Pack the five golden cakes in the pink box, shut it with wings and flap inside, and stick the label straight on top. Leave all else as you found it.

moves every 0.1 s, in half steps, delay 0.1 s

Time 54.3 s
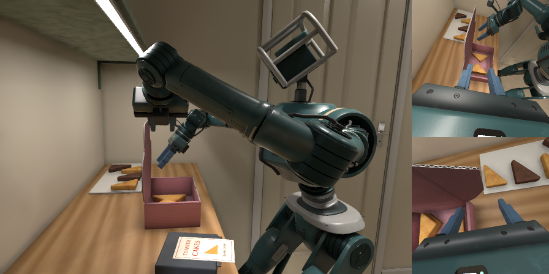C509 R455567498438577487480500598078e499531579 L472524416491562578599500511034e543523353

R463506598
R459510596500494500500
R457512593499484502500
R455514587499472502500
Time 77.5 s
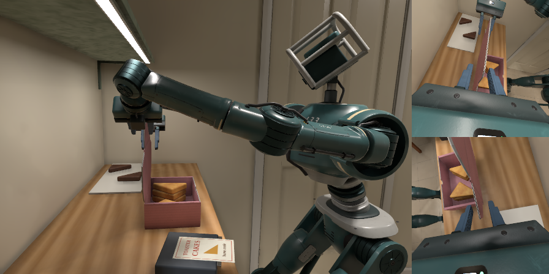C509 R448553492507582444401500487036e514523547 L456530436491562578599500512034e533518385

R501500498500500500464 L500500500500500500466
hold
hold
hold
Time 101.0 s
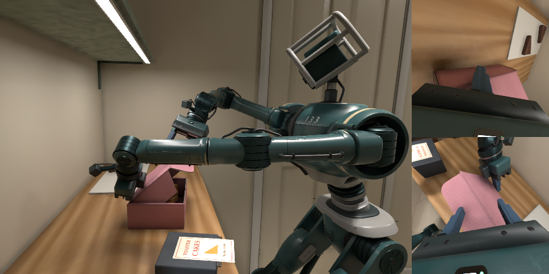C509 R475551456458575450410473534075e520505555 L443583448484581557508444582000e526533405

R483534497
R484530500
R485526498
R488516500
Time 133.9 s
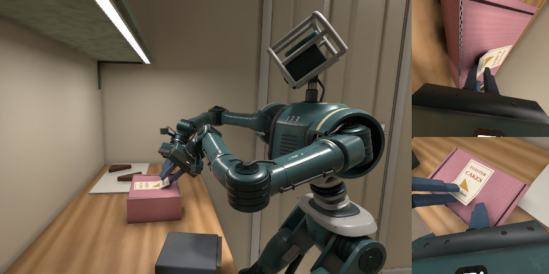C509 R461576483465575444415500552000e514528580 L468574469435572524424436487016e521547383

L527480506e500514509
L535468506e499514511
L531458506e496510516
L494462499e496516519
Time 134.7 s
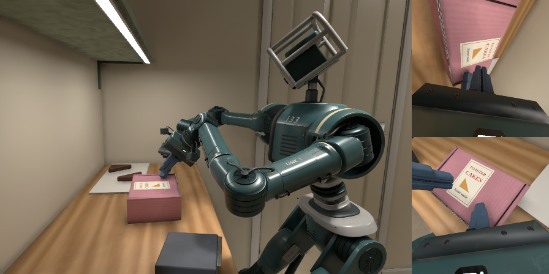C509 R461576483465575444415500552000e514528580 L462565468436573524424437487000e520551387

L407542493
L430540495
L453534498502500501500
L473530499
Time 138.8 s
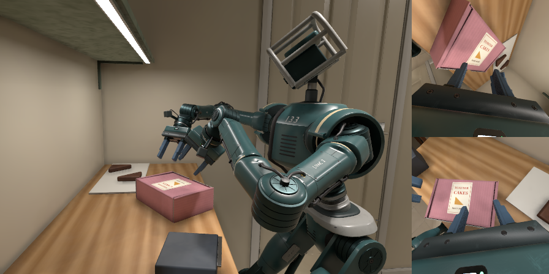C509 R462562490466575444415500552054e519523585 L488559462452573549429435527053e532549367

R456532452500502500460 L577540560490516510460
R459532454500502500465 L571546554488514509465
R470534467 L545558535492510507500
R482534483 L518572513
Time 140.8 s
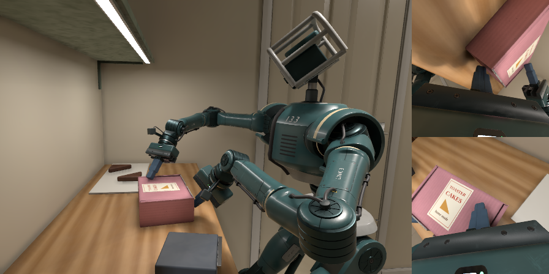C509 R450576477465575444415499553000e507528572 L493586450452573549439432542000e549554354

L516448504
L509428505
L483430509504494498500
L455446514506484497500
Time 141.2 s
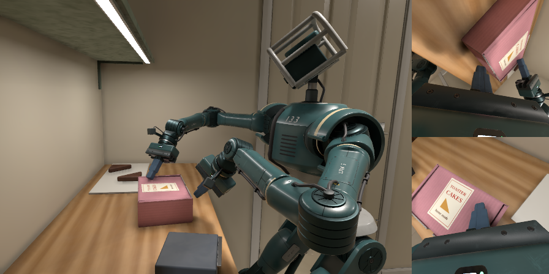C509 R450576477465575444415499553000e507528572 L494576450451573548439432541000e547549353

L429472520507476495500
L413492524508470493500e443498548
L406502527508466493500
L407502526510466494500
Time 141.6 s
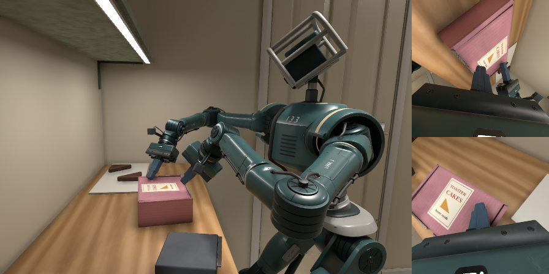C509 R450576477465575444415499553000e507528572 L481569454447572544431433528000e537547361

L406502525510466494500
L408504524510466494500
L421506522507470495500
L436510516506476497500
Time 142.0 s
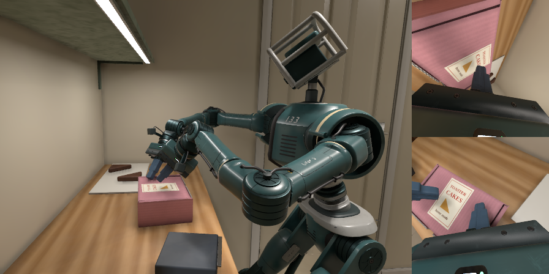C509 R450576477465575444415499553000e507528572 L464569459441573536424435508000e526548374

L457516508504486498500
L477524503
L488528500
L494526499
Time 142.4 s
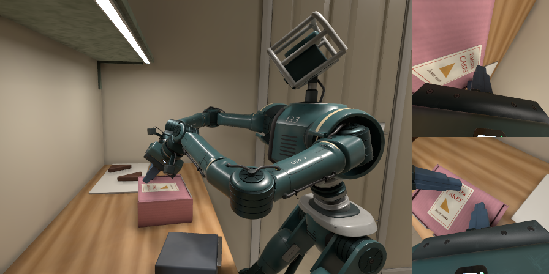C509 R450576477465575444415500553000e507528572 L452573462439573530422437495000e522550381

L497516498
Le502498497
L498510499
hold
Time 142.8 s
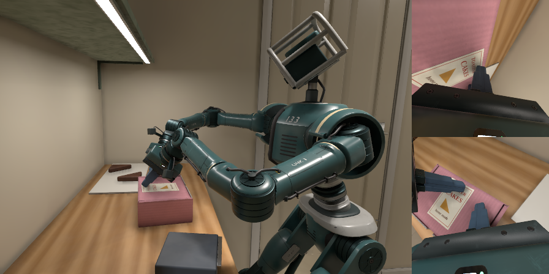C509 R450576477465575444415499553000e507528572 L452575462438573531423437495000e523551381

R501510503
R501516503
R501524503
L506510501
L517510503
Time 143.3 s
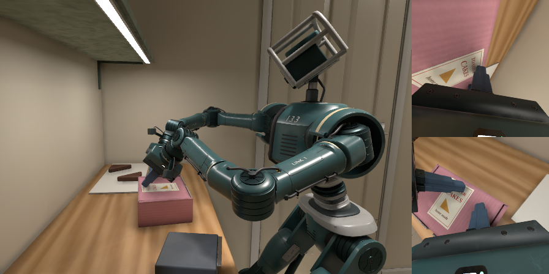C509 R450576477464574443415499553000e507529572 L452575462438572531423436495000e523551381

L530510508499502497500
L540512511499506497500
L546512512499508497500
L548512513500508496500
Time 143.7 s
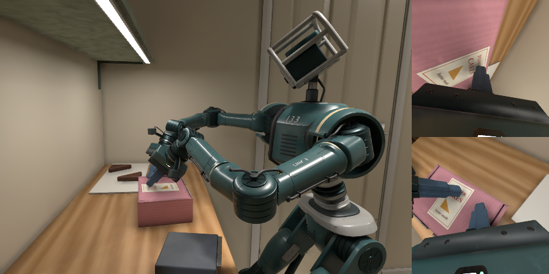C509 R451576477464574443415499553000e507529572 L456575463437571531424435496000e524552379

L548514513501510494500
L548514513500510496500
L549514514498510495500e506500490
L549514514498510495500
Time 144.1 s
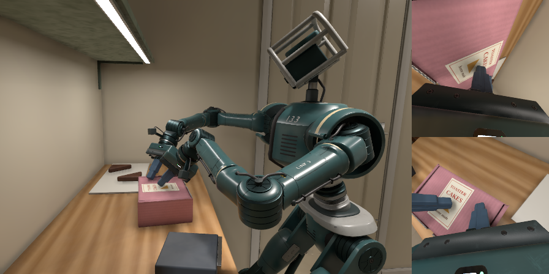C509 R451576477464574443415499553000e508529572 L465575465439571535424435500000e526553377

L547514515498510495500
L540514511
L526512508501504494500
L514512503501504494500
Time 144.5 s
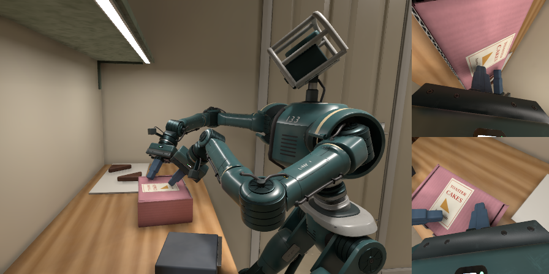C509 R451576477464574443415499553000e508529572 L473575467441571537424435504000e527553375

hold
hold
L503496502
L504478500500500496540
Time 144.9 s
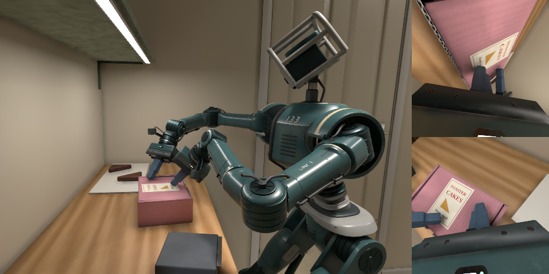C509 R451576477464574443415499553000e508529572 L474575467442572539424435505000e527553375

L503460495499500497540
L506452485498500499540
R501512503 L517446470500500500540e508468474
R501498503 L531446458501500498540e519466458
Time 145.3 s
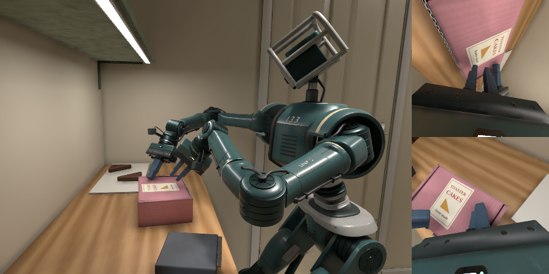C509 R451576477464574443415499553000e508529572 L476568466443573538423437505019e526550374

R501480503 L539446448500500500532
R504460505500500500540 L540448449
R512450511500500500540e511472513 L534458457
R519452523500500500540 L523470472
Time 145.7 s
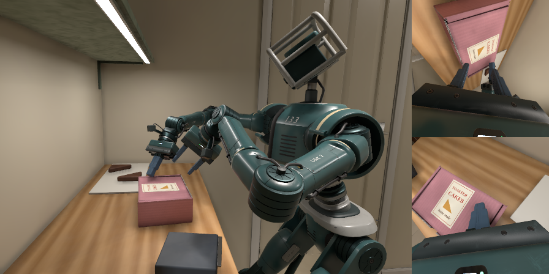C509 R451573477465575444415500553000e508527573 L482558457443572538423436505051e531543365

R526452535500500500540 L512486486
R533452547500500500539
R536452550
R535458548
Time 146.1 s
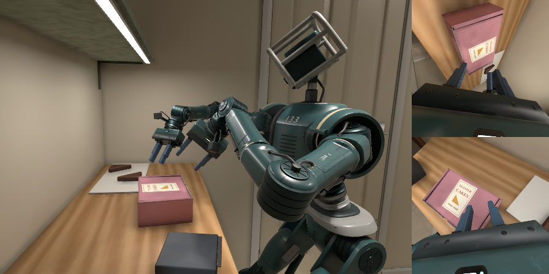C509 R456561484465575444415500553039e513522579 L486553452443573538423437505060e534541362

R528468536
R518478524
R507488511
R502498504
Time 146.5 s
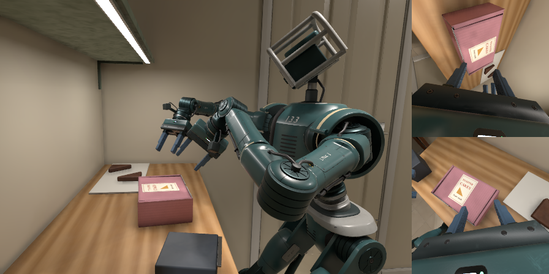C509 R462554492465575444415500553060e520521586 L486553452443573538423437505060e534541362

hold
hold
hold
hold
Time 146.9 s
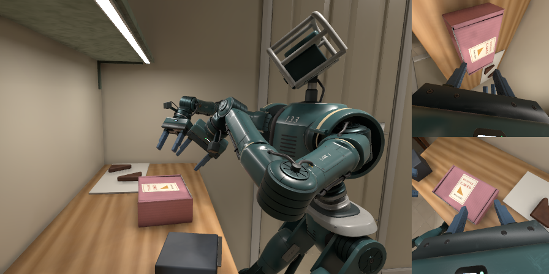C509 R462553493465575444415500553060e521521587 L486553452443573538423437505060e534541362

hold
hold
hold
hold
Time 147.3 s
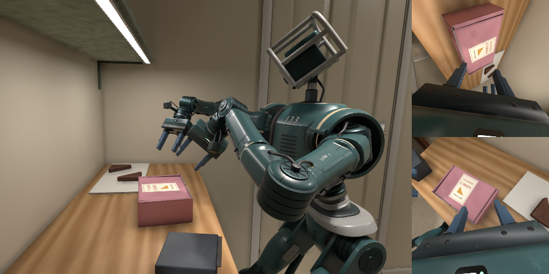C509 R462553493465575444415500553060e521521587 L486553452443573538423437505060e534541362

done
